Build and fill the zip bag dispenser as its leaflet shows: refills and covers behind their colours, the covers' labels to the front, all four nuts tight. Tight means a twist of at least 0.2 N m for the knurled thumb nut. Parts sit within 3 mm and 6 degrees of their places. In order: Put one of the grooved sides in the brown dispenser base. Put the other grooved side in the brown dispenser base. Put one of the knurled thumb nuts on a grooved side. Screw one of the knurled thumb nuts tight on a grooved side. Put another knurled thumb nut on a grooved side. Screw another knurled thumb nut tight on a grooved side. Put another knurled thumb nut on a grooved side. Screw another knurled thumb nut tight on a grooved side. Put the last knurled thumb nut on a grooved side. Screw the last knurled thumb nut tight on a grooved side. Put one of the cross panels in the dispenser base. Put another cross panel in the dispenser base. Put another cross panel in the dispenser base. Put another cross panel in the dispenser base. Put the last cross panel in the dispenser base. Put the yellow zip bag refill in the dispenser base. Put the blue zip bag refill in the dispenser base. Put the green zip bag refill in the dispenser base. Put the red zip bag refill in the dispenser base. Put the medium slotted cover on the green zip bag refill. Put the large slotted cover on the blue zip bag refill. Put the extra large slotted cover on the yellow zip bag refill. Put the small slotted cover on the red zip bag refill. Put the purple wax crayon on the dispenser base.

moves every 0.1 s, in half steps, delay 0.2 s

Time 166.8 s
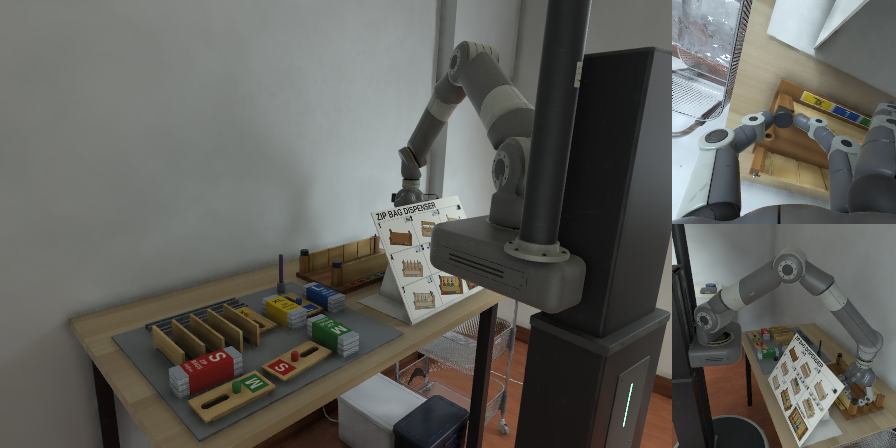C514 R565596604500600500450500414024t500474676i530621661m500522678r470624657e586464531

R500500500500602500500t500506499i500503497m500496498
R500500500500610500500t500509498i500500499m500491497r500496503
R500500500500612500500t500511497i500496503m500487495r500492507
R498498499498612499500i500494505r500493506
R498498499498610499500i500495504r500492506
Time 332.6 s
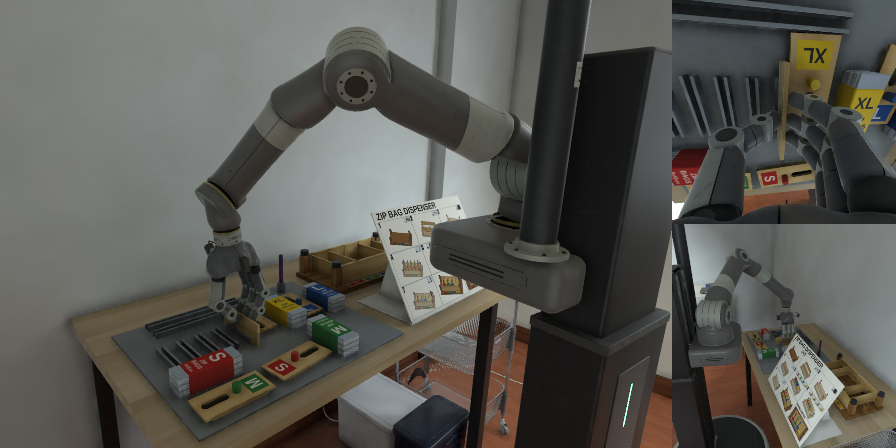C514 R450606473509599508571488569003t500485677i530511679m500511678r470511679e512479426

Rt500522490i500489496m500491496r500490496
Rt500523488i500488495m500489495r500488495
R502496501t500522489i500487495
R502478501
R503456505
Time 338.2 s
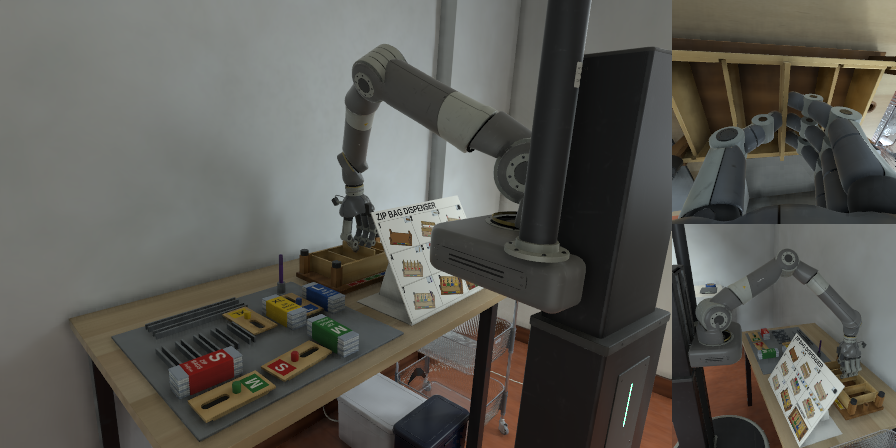C514 R521601587509599509572487568000t500487675i530510678m500511677r470511678e526475502

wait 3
Rt500511496i500494498m500494498r500493498
Rt500501500i500499500m500499500r500499500
Rt500499500i500501500m500501500r500501500
Rt500498500i500503500m500503500r500503500
Rt500497499i500504499m500504499r500504499
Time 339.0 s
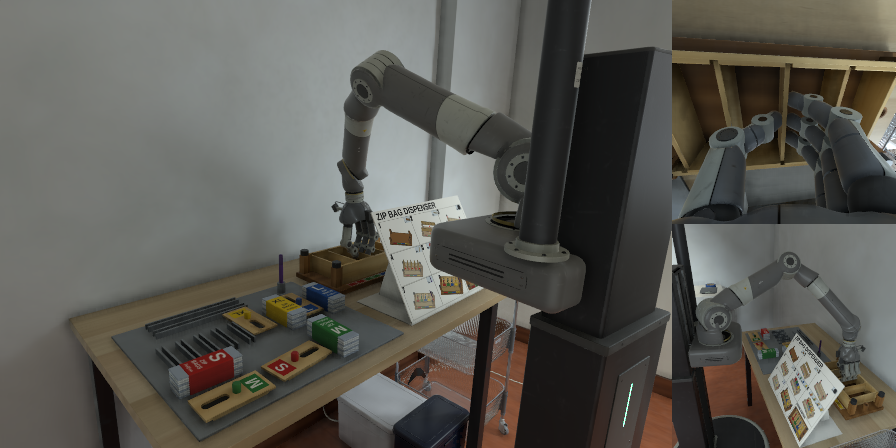C514 R521604587509599509572487568003t500486676i530512678m500512678r470512679e526476503

Rt500496499i500504499r500504499
Rr500503500
Ri500502500m500502500
R503488500t500498501m500502501
R500468500i500501501r500501500
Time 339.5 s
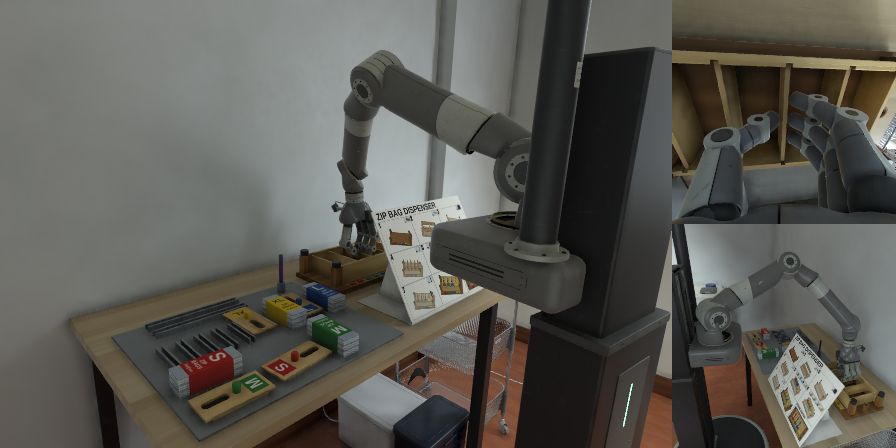C514 R521604587509599509572487568011t500482675i530516677m500516677r470516678e526476503

R500456500
R500454500
R500468500
R500484500
hold
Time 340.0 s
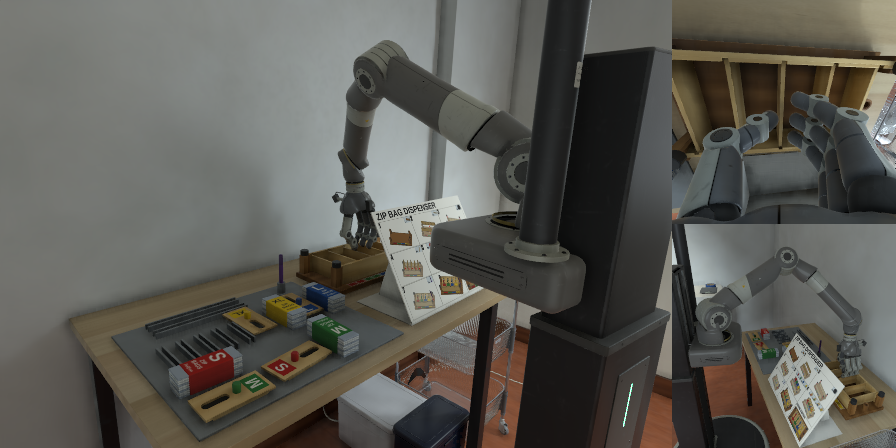C514 R522594587509599509572487568014t500480676i530517678m500517678r470517678e528470500

hold
Ri500501500m500501500r500501500
Rt500490504i500516504m500511504r500515504
R498500499t500470507i500552505m500534507r500548506
Rt500442504i500583492m500551504r500580494
Rt500439497i500583477m500558496r500584477
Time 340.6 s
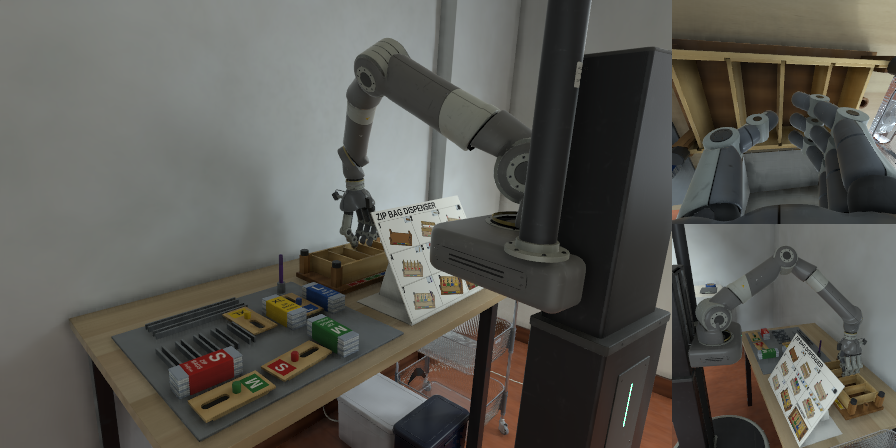C514 R522594587509599509572487568026t500475678i530527681m500524681r470526681e528470500

Rt500455493i500554476m500541493r500551480
Ri500524484m500522494r500522487
Rt500489495i500509492r500512491
Ri500505496r500510492
R498498499t500502499i500506494m500497500
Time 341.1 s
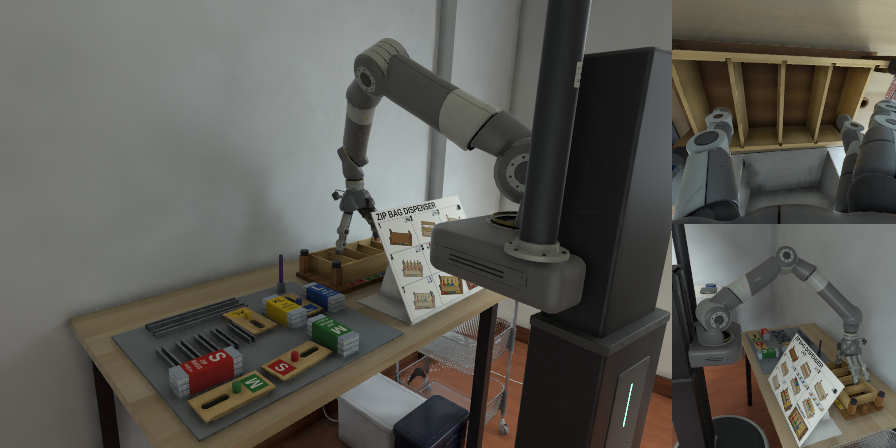C514 R521594587509599509572487568152t500411678i530619662m500589679r470615664e528470499

R494490485502500501500t500511500m500489500
R486480466500500503500t500511500m500489500
R476476437502500504500t500510499m500490499
R468480412503500505500t500508499m500490499
R460486396503498505500t500507499m500489499
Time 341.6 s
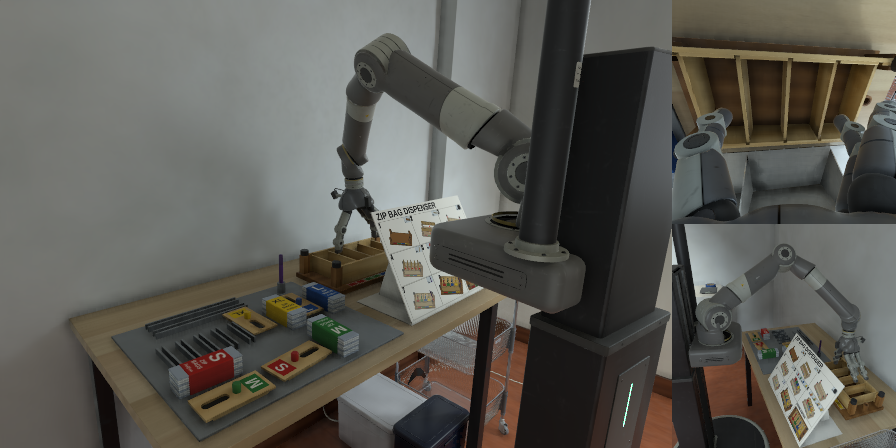C514 R519591582507599510572488568136t500419677i530619662m500578679r470624657e528464493

R458490389502498507500t500506500m500488500
R458494387502498507500t500507500m500487500
R456496385502500507500t500507500m500487500
R456498385502500507500t500508500m500488500
R456502388502498507500t500509499m500488500e509476422
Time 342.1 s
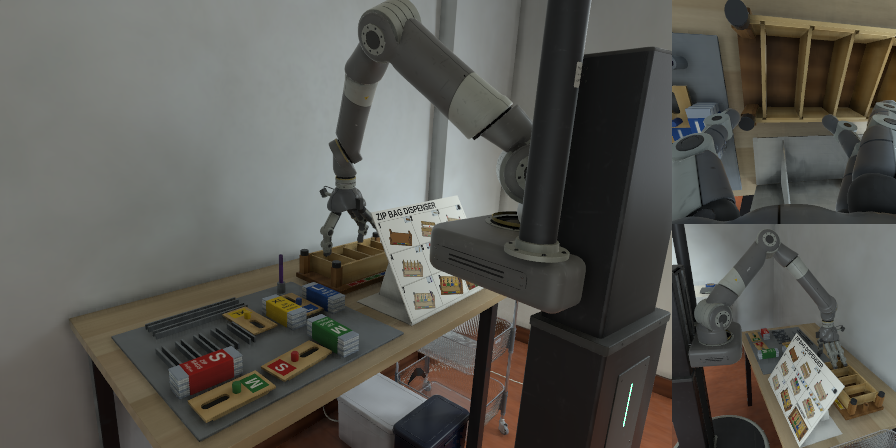C514 R508588553501599514572490569108t500429676i530619662m500560678r470624657e530452471

R456504388504498508500t500509499m500488500
R456504388504498508500t500509500m500488500
R456506385502498507500t500510500m500489500
R456512385502500507500t500510500m500495500
R455516387502498507500t500510500m500496500
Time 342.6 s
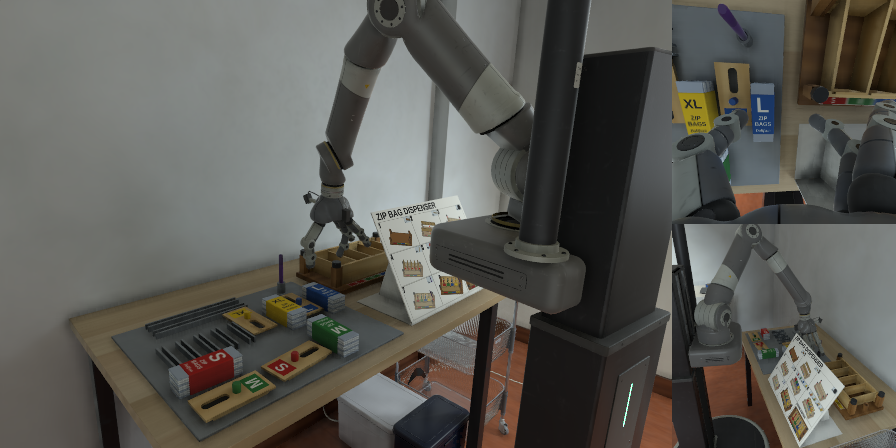C514 R496588521493598517572493569078t500441676i530619662m500542678r470624657e533446450

R456518388502498507500t500512500
R462524397502500507500t500512500
R466528411502498507500t500502500
R476530440t500504499i500504496m500490498r500498502
R488526470500500503500t500503500i500506495m500499500r500501500
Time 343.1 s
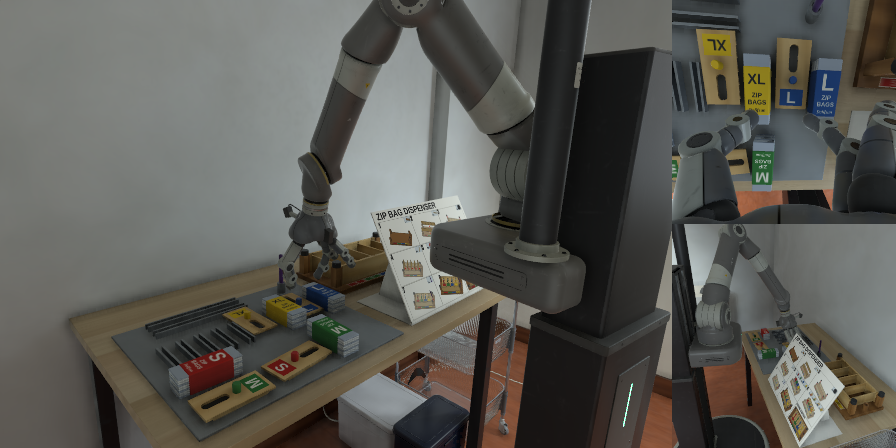C514 R484594492487597520572495569057t500456676i530619662m500537678r470624657e534448432

R494516488t500505500
R498508496t500504500
R500502497t500505499i500501499m500493498r500499501
Rt500502500i500501499m500501500r500502498
Rr500502498
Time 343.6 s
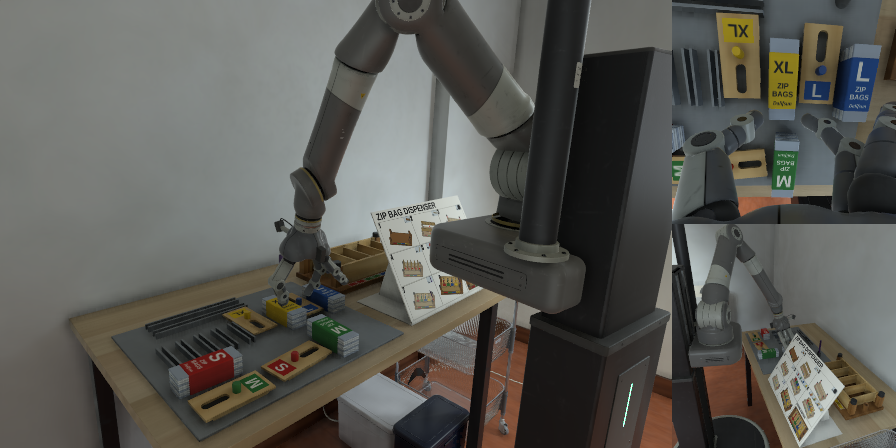C514 R482599485485597521572496569051t500460676i530624657m500535678r470623658e532451430

Ri500501499
hold
hold
R500520503
R499538502
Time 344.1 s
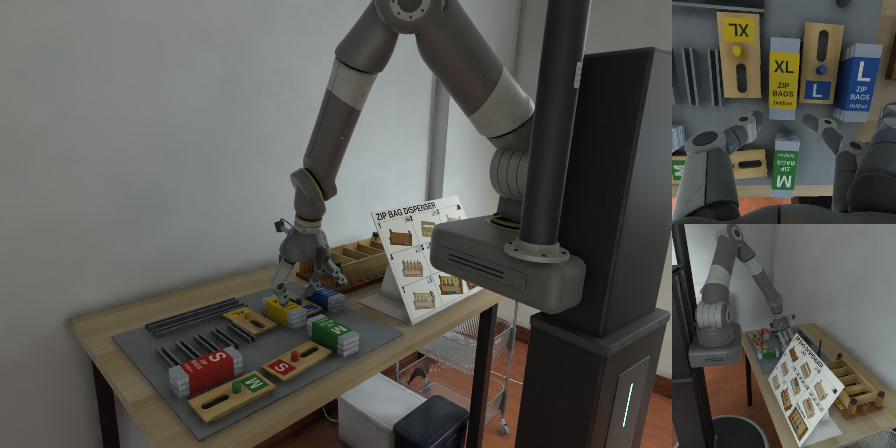C514 R482598485485597520572496569050t500462675i530625657m500535678r470623659e532450431

R499544502
R500538500
R501522498
hold
hold
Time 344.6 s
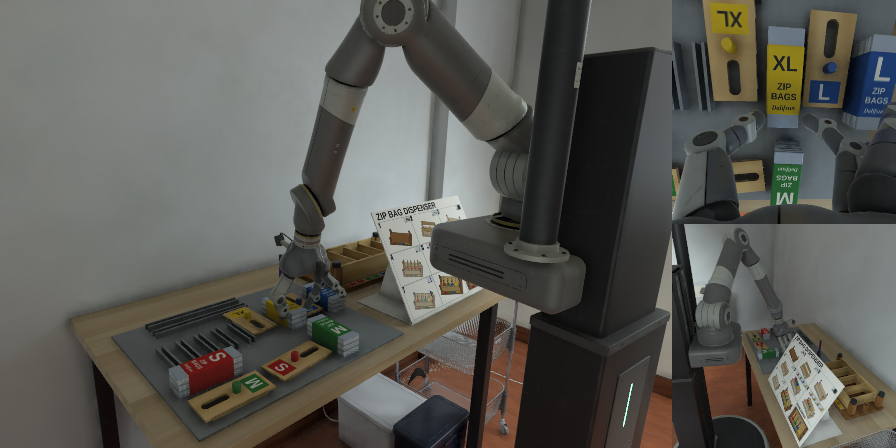C514 R481608485485597520572496569050t500462675i530625657m500535678r470623659e526455436

hold
R502500501t500504500m500496500r500502498
hold
Rt500504500m500496500
Rt500499500m500500501
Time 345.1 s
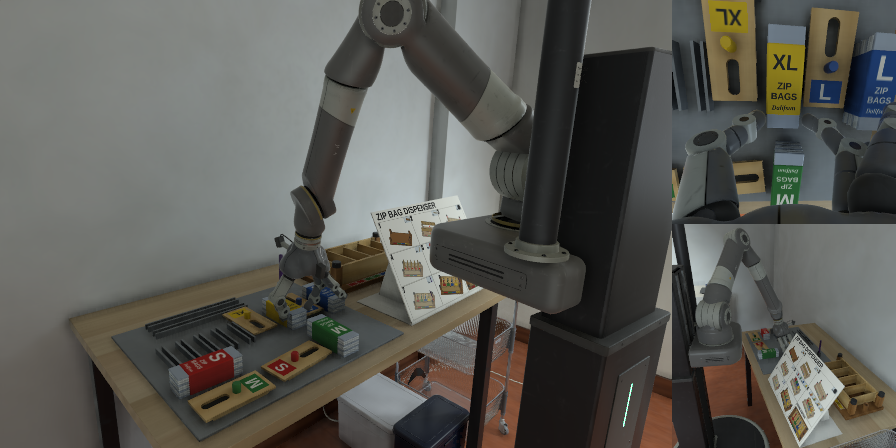C514 R481608485485597520572496569045t500464675i530625657m500533678r470622659e526455436

Rt500507498i500497502m500488497r500501499
Rt500516496i500494506m500475492r500498502
Rt500523493i500493506m500466487r500494505
Ri500492506r500492506
R500496500t500524493i500492506m500467487r500492506
R500476500i500492506r500494504
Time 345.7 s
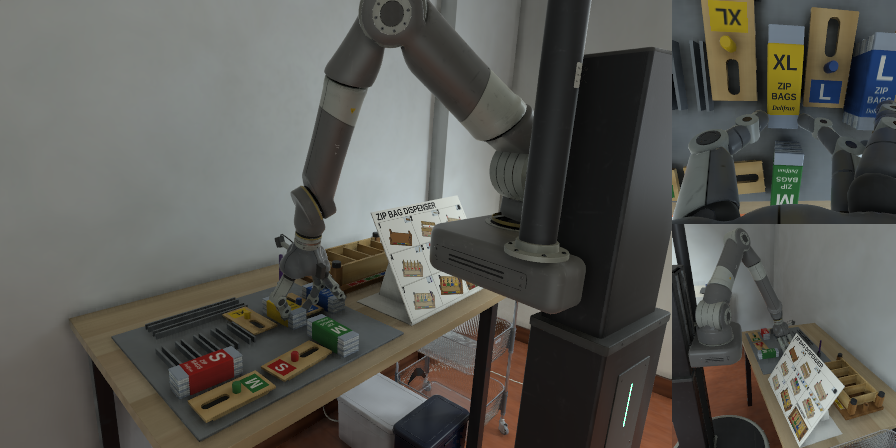C514 R481608485485597520572496569037t500467675i530617663m500528677r470615665e526455436

R502452507i500492505r500498501
R511426532498502499500t500522493i500492505
R519410559497502497500i500492505r500503498
R530416588497500497500i500492505
R539430605498500496500
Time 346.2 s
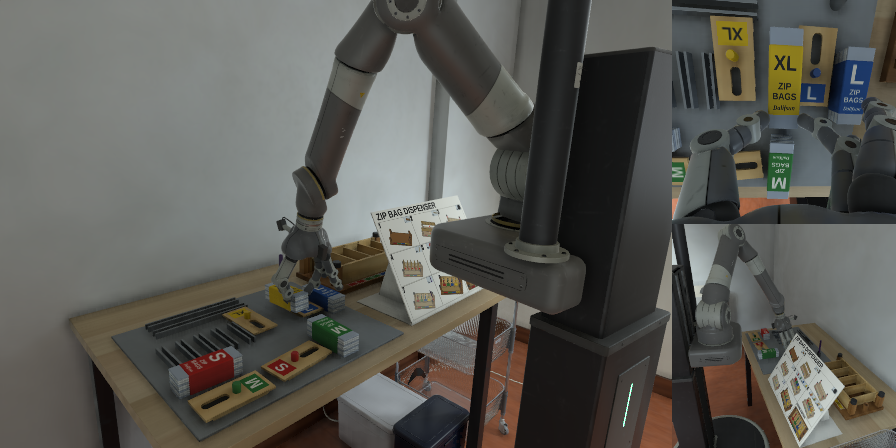C514 R484593492486597519572497569037t500468675i530605672m500528677r470604673e534447435

R541446615497500495500
R541456618497500495500
R545464623497502495500
R548468623495502496500
R549474621495500496500
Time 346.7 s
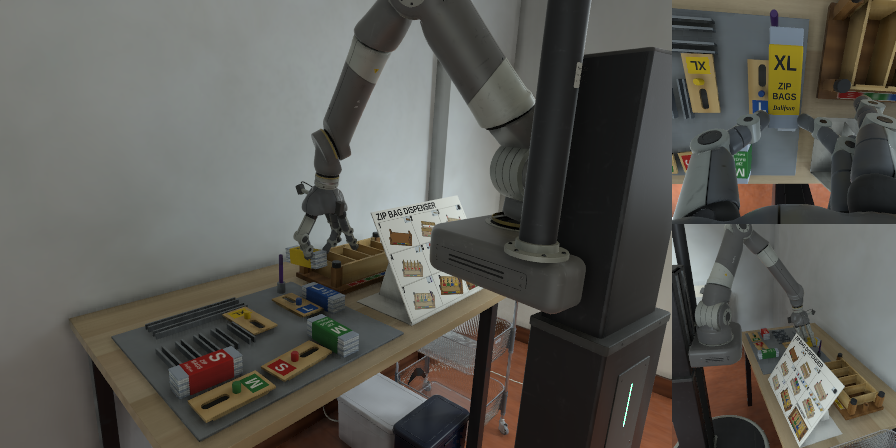C514 R495579523490598516572496569037t500468675i530599675m500528677r470605672e539441452

R550480623498500496500
R553484622498502496500
R553486622498502496500e488526575
R557492620497500497500e490530579
R559496619497500497500
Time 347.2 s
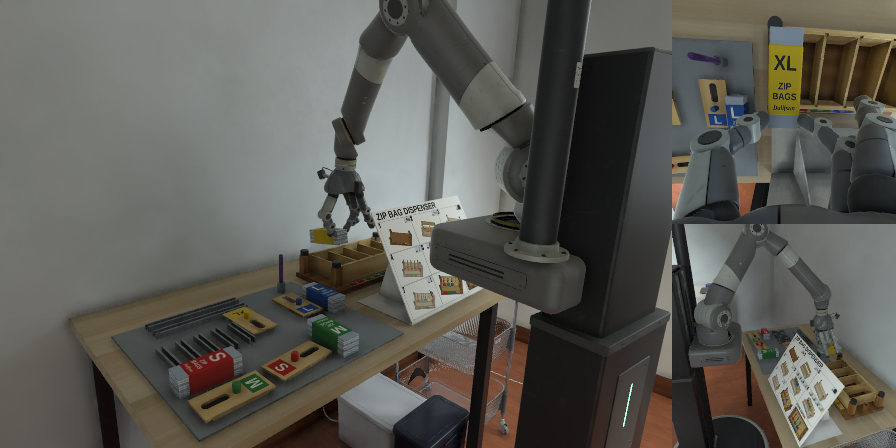C514 R509573556494599512572496569037t500468675i530599675m500528677r470605672e538445473

R564498618498502496500
R568500616498502496500
R573508610497500497500
R581514601497500497500
R590524577
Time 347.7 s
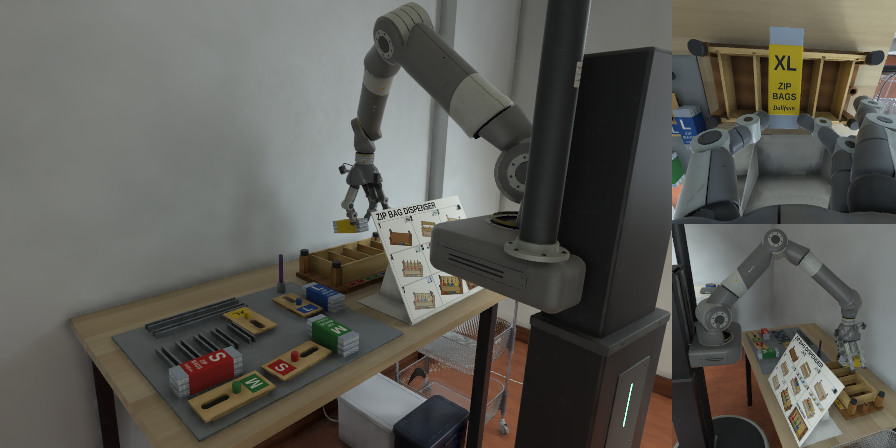C514 R527574588498600507572497569037t500468675i530599675m500528677r470605672e539456497

R590528547501500498500
R570526512501500498500
R540518491
R518508487500500500500
R509502492
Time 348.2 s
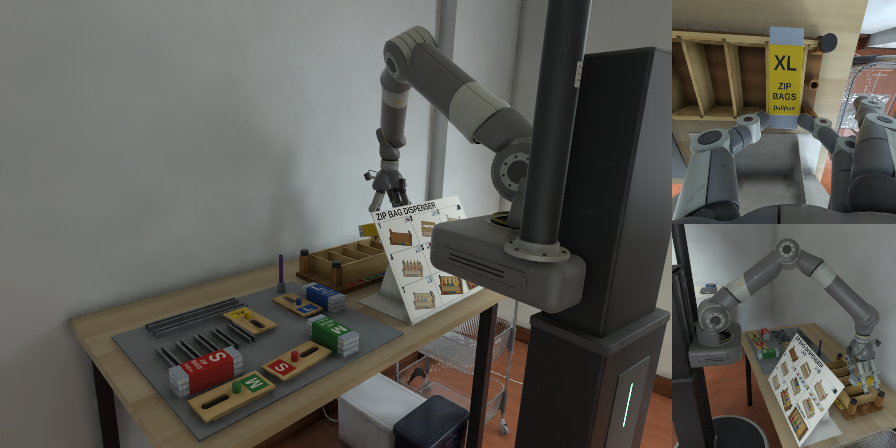C514 R547581599499600506572497569037t500468675i530599675m500528677r470606672e545461510

R504502498
hold
hold
hold
hold
R501502498
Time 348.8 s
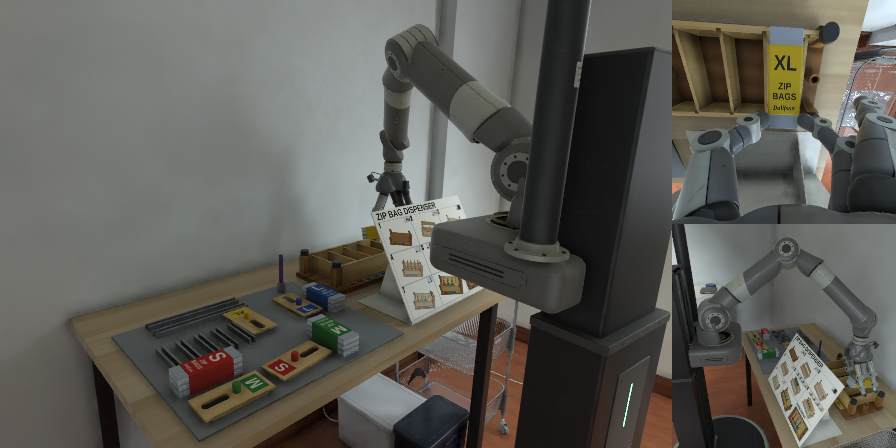C514 R548581598499600506572497569037t500468675i530599675m500528677r470606672e545461510

R503508500498500499500
R503522500
R500536500
R500550500
R500560500
R500554500
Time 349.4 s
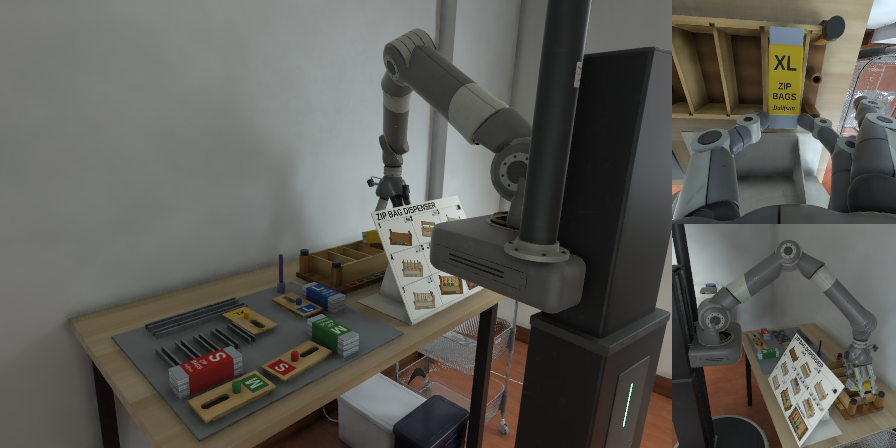C514 R548587598500600505572497569037t500468675i530599675m500528677r470606672e544465513

R500538500
R500518500
hold
hold
R499498502
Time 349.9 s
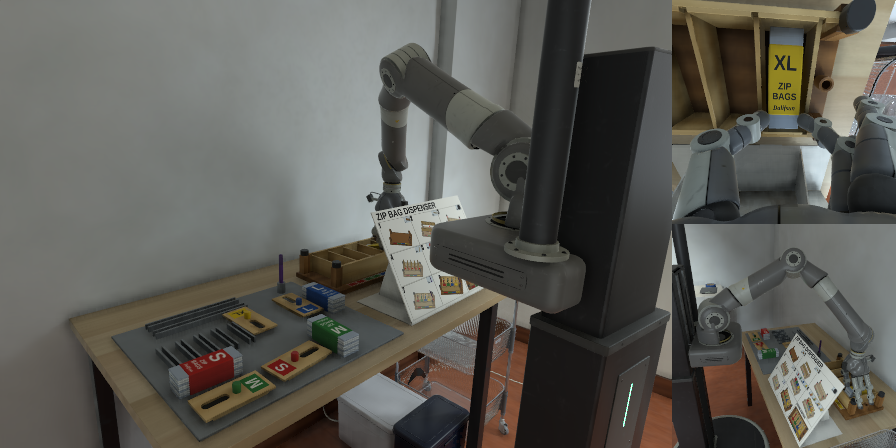C514 R548598598500600505572497569037t500468675i530599675m500528677r470606672e543469516

hold
hold
R500500503t500517495m500475491r500502499
R499500502t500506499m500491498r500501500
Rt500499500m500501500
Rt500498500m500502500
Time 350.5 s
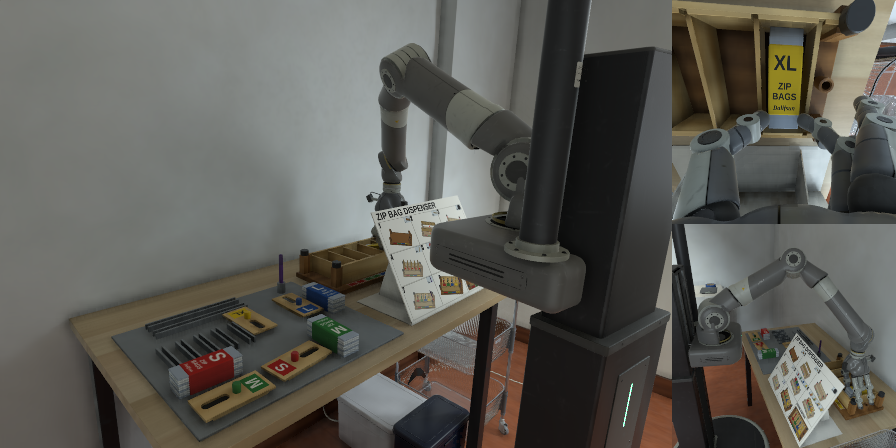C514 R548598598500600505572497569037t500468675i530599675m500528677r470606671e543470516

Rt500497500m500502500
Rt500497500m500502500
hold
Ri500509495m500503500r500507496
Rt500499500i500514491r500508495
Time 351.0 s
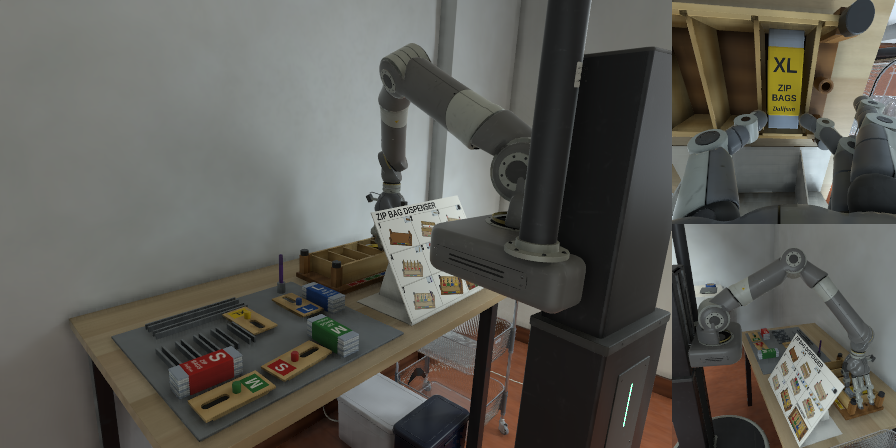C514 R548598598500600505572497569045t500464676i530599675m500533678r470605672e543470516

Rt500499500i500518488r500513490
Ri500516488m500501500r500511491
Ri500511491r500510491
Ri500507494r500507494
hold
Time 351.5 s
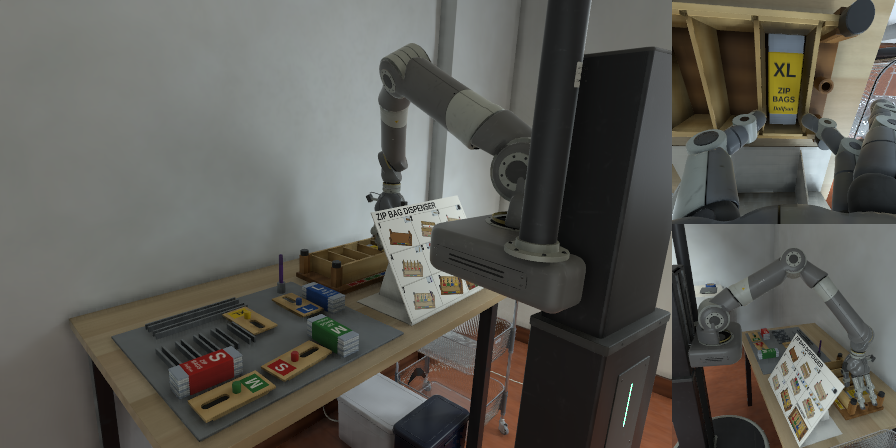C514 R548598598500600505572497569049t500463676i530619662m500535678r470618662e543470516

R501496498
R505480494500494500500
R504464483500484500500e505472481
R489456453498460499500
R467458420498432496500
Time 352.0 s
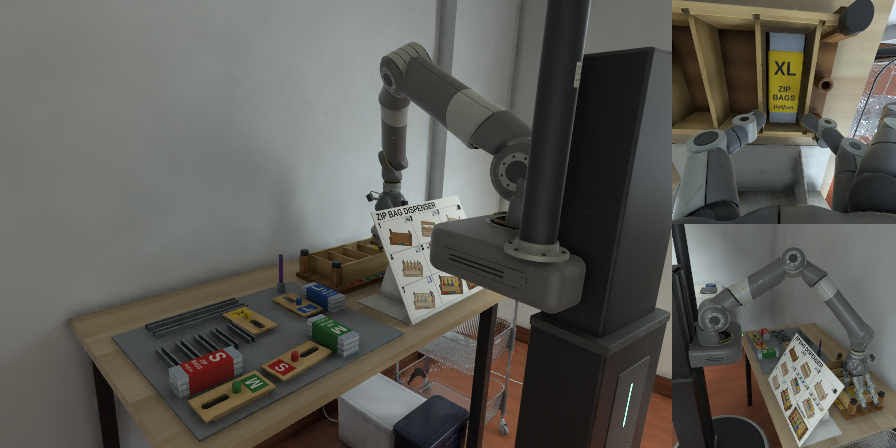C514 R548595597500600505570497571049t500463676i530624657m500535678r470624657e544466514

R444464404497412495500
R430476402497402495500
R424486406498398493500
R423492407499396492500
R423496407501396493500
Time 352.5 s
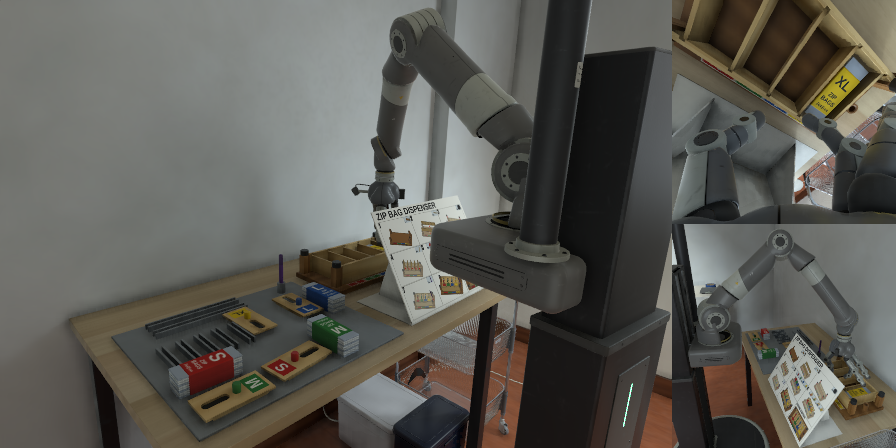C514 R536586575500600504503496600049t500463676i530624657m500535678r470624657e548450498

R425500411499396494500
R428502411501398496500
R432506409503398497500
R434510403504396498500
R438516402504396498500
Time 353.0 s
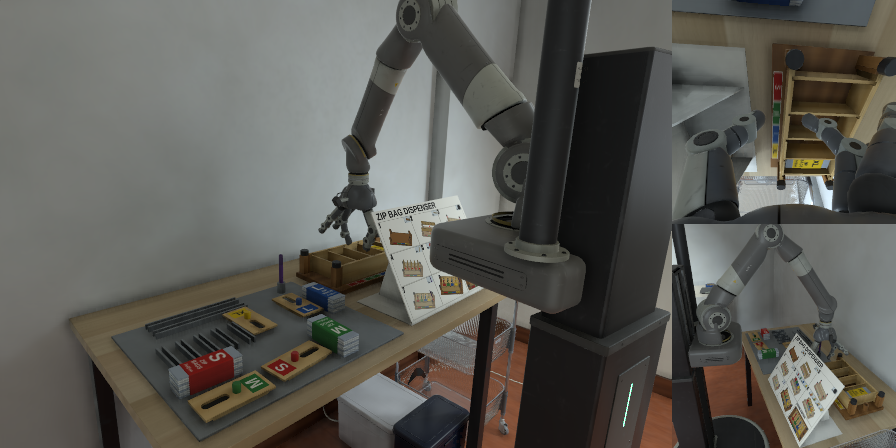C514 R515586550501600507417497556049t500463676i530624657m500535678r470624657e550443488

R446522395503398500500
R458528389504402501500
R483536394503410503500
R504540406503422503500
R517532437500446503500
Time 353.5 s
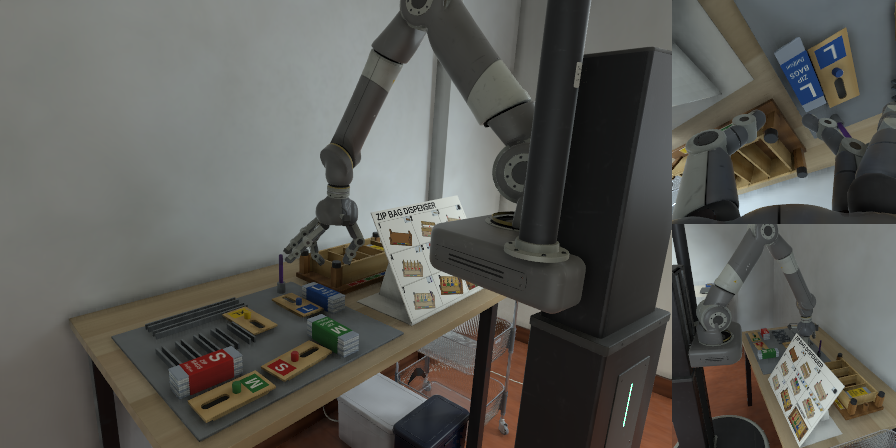C514 R501592521494599509408497462050t500463676i530624657m500535678r470624657e550441483

R520522462499470502500
R514512483499486502500
R508506493499494502500
hold
hold
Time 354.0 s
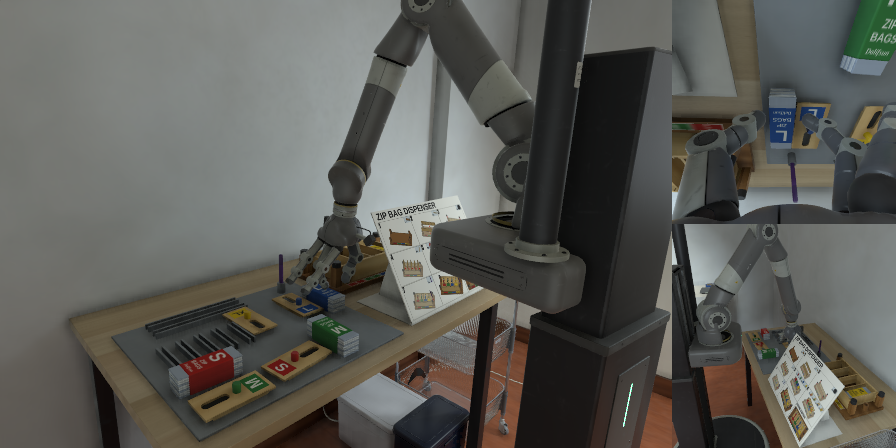C514 R504598508489599507429497430050t500463676i530624657m500535678r470624657e551441485

R500500500
hold
hold
R502520501
R502538501
R499544502
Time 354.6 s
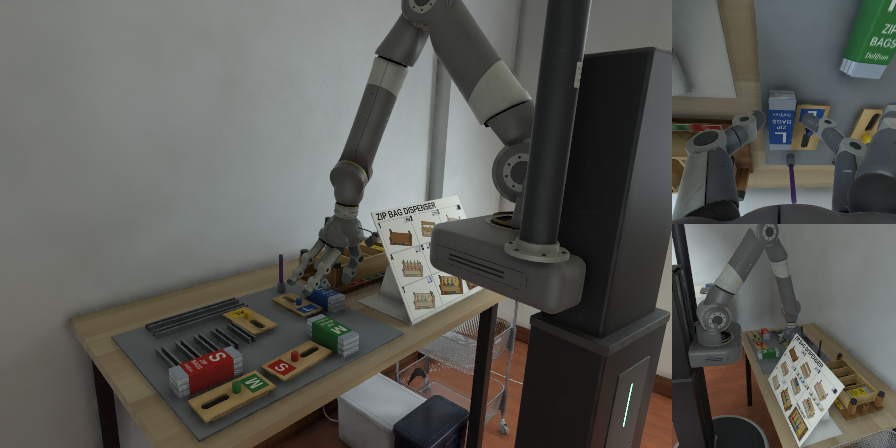C514 R505599508489599506429496430050t500463676i530624657m500535678r470624657e549442486

R499538502
R500522500
R500506500
hold
hold
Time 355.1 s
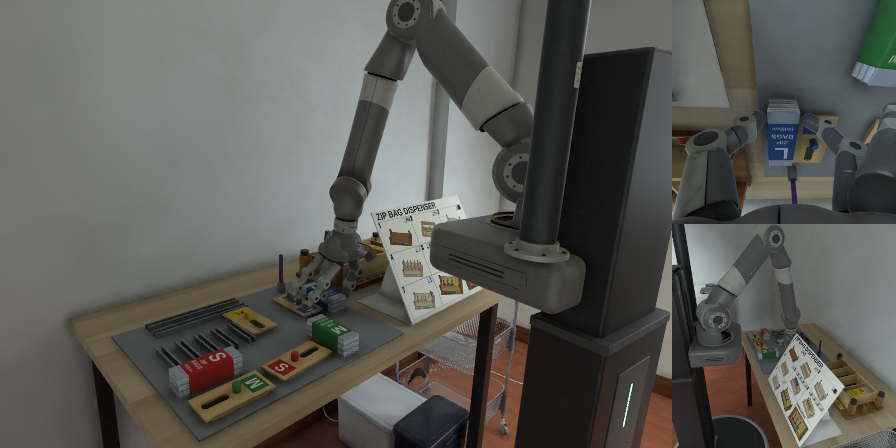C514 R504608508489599506428496430050t500463676i530624657m500535678r470624657e543447488

R501500498t500504500m500496500
Rm500495500
R500500500t500505500m500495500
Rt500501500m500499500
Rt500508498i500497503m500487496r500497503
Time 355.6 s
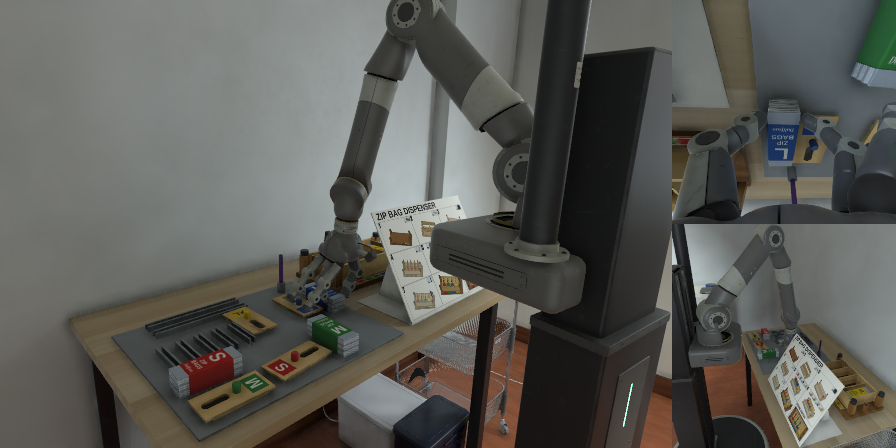C514 R504608508489599506429496430044t500465676i530624657m500533678r470624657e543447488

Rt500516495i500493506m500474491r500493506
Rt500523492i500493506m500466486r500493506
Ri500492506m500468488r500492506
R502496501t500523493i500492506m500468488r500492506
R502476501i500492506r500492506
R497452503i500492505r500492505
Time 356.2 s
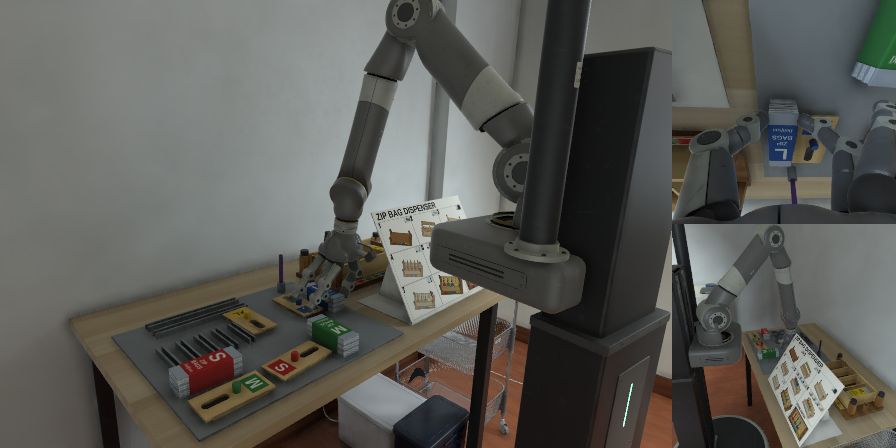C514 R504608508489599506429496430036t500468675i530614666m500528677r470614665e544447488

R485428522t500521493i500493505r500492505e545464482
R473414543498500496500i500494503r500493504e549466490
R478412572497502495500i500496502r500492504e551476510
R492418596494502495500e548488526
R516430611492500494500i500496502r500495503
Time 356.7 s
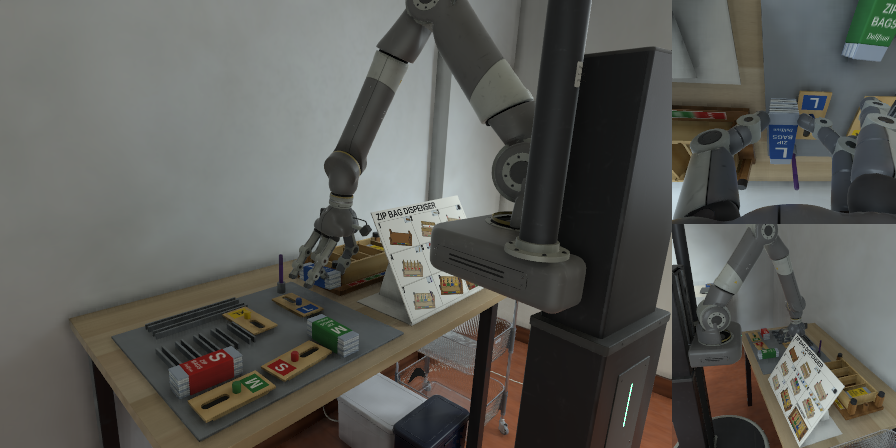C514 R501589517491599506428497430036t500469675i530603673m500528677r470602673e556438486

R538442613494500495500i500495502r500495502
R556456609494500495500
R567468608495502493500i500496502
R574480606493502492500i500496502
R580488605493500492500
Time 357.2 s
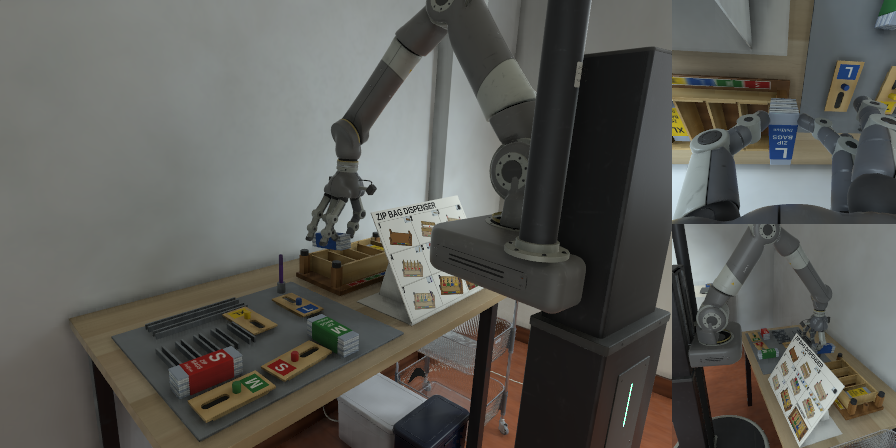C514 R512574547496600499428497431036t500469675i530598675m500528677r470595676e567439496

R583500605495500493500
R579508602494502495500
R566522599495502496500
R551532593497500495500
R526532567
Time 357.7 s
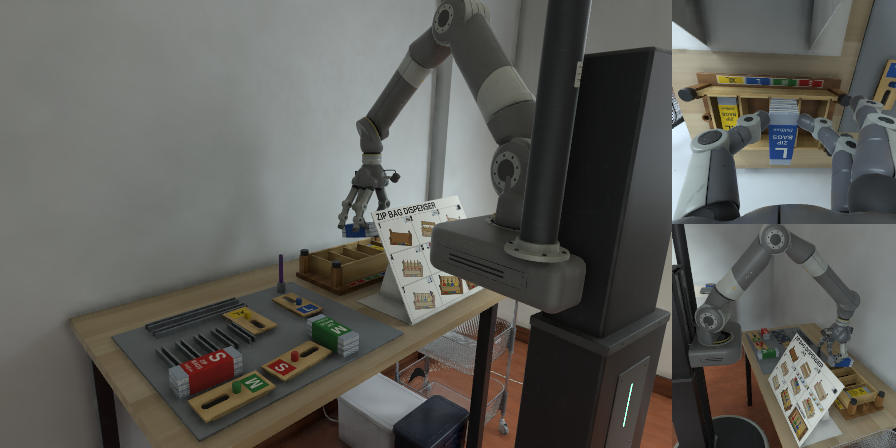C514 R533575575501600492427496431036t500469675i530595676m500528677r470595676e572447512

R501526540
R493516518
R495506506501500498500
R499502502
hold
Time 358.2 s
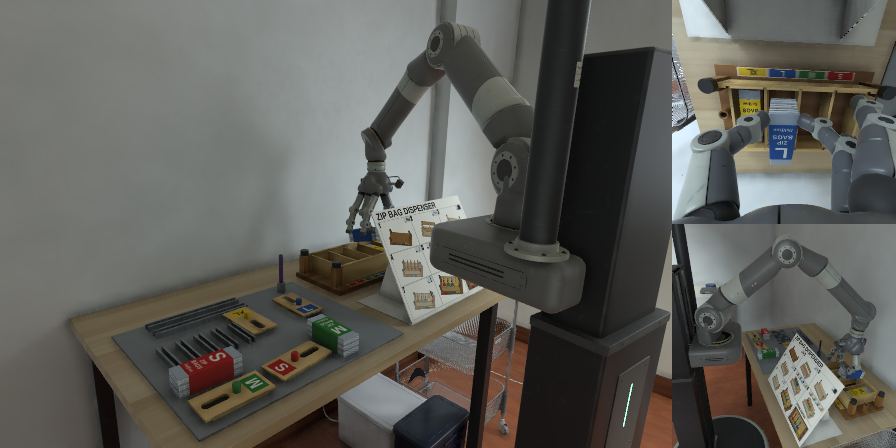C514 R536581586504600491428497431036t500469675i530595676m500528677r470595676e571456520

hold
R498498499502500501500
hold
hold
hold
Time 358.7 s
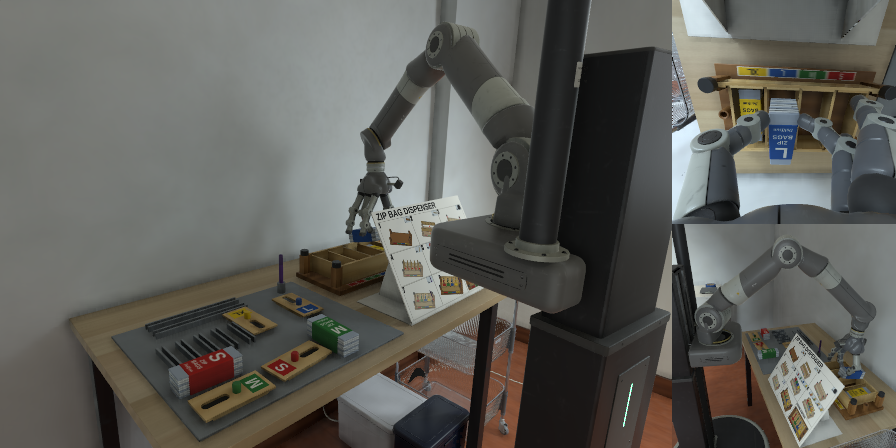C514 R535581586504600492427497431036t500469675i530595676m500528677r470595676e571456520

R499502502
R499508502
R500522500
R500538500
R500554500e487524516
R500562500e485528519
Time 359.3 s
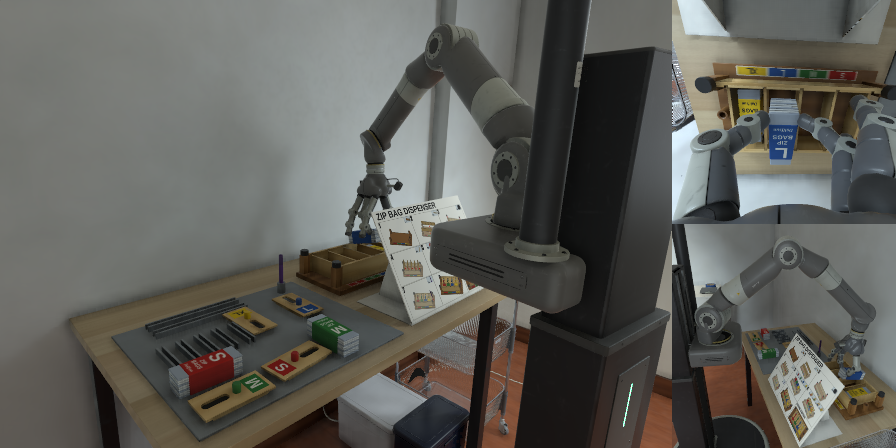C514 R535585586504600492427497431036t500469675i530595676m500528677r470595676e570458522

R498552499
R500538500502500501500
R503520500
R499504502
R497500503
